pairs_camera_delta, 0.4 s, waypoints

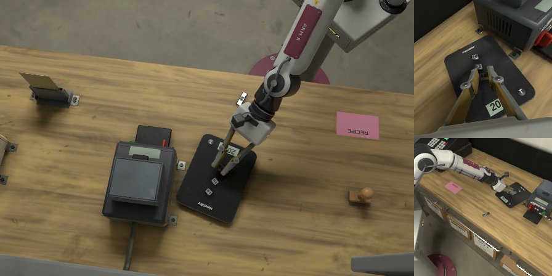R 42 73 1015, -49 74 46, -75 -63 21, 21. Camera 1902, 2 -33 -94

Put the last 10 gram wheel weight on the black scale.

position x=+3 y=+7 z=+9 rotation rx=+0.6 ry=+0.1 rz=-0.1 grip=-21
